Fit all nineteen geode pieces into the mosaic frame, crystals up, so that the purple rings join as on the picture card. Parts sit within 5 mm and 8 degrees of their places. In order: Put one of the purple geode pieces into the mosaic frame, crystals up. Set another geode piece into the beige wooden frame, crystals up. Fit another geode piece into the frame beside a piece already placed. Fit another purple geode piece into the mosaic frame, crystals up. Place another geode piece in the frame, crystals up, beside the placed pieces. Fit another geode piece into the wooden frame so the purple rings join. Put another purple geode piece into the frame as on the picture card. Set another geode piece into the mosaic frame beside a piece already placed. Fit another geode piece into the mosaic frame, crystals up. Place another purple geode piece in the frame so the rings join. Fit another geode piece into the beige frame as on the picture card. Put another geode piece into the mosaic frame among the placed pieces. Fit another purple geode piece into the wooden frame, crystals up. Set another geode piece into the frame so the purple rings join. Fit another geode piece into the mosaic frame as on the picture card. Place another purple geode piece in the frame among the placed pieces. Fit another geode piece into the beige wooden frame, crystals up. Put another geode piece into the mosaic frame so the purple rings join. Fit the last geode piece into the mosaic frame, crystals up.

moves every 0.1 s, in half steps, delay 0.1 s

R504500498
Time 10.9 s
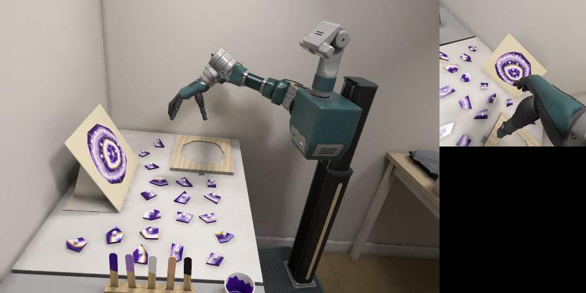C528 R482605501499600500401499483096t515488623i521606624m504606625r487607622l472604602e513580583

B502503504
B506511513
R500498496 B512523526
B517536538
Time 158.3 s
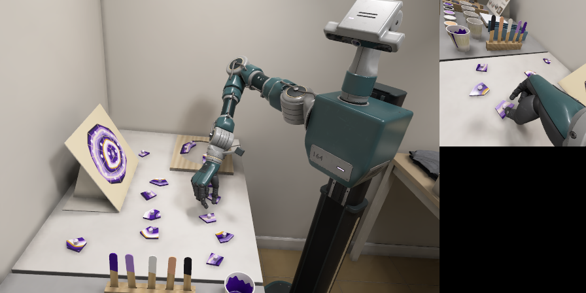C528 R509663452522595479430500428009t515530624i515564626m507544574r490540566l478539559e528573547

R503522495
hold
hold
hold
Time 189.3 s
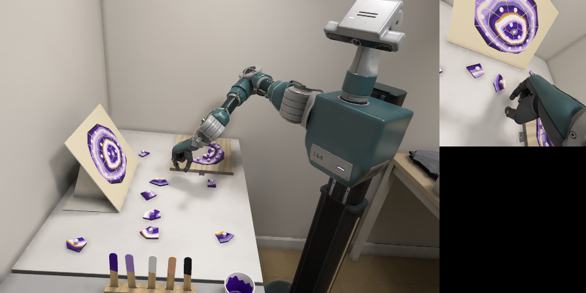C528 R479659495501600501407500536009t515530624i516564625m506543574r490540566l479539560e543580554

R467500370498456499500
R469500371498456499500
R469498371500456500500
R471498372499456502500
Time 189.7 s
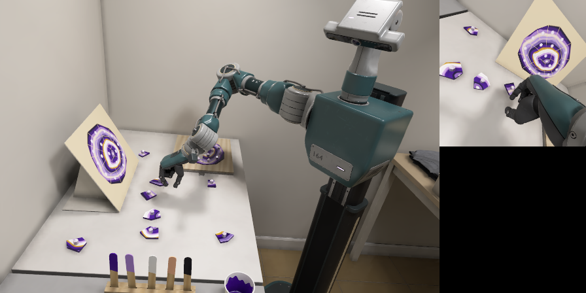C528 R471659465501600501400501501009t515530624i516564625m506543574r490540566l479539560e515577538

R472498370497456501500
R471500375497456501500
R475504387500462500500
R480510406499468502500e449494427
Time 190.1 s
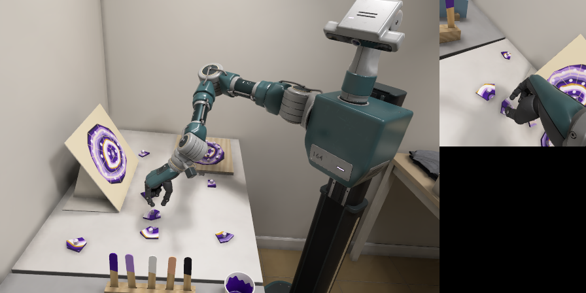C528 R465659439501600501404501470009t515530624i516564625m506543574r490540566l479539560e499576521

R487520435499478502500e468500446
R492526464497488501500e481506466
R499528487498494499500
R502520497
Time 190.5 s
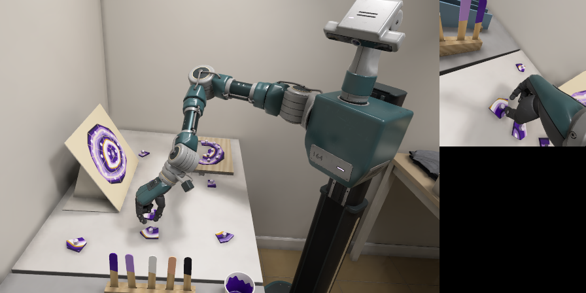C528 R462665430501600500409501460009t515530624i516564625m506543574r490540566l479539560e494576512

R504510500
R503502499
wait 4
R503498502
hold
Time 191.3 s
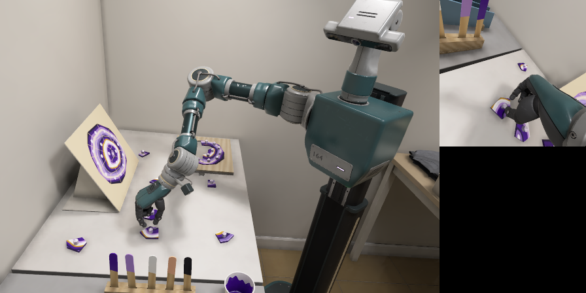C528 R462666430501600500409501459009t515530624i516564625m506543574r490540566l479539560e494577512

R504498500
hold
hold
hold
R503510499
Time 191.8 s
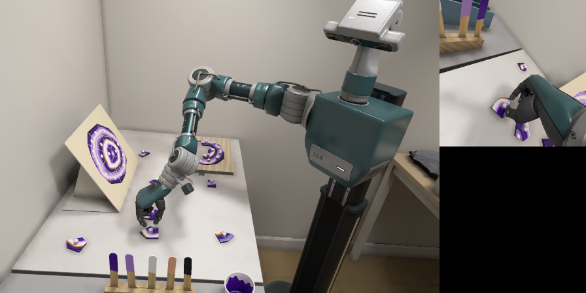C528 R463666430501600500409501459009t515530624i516564625m506543574r490540566l479539560e494577512

R503522499t500502500i500498500
R503530499t500504500i500496500
R503528499499502502500t500504500i500495500
R503520499t500504500i500495500
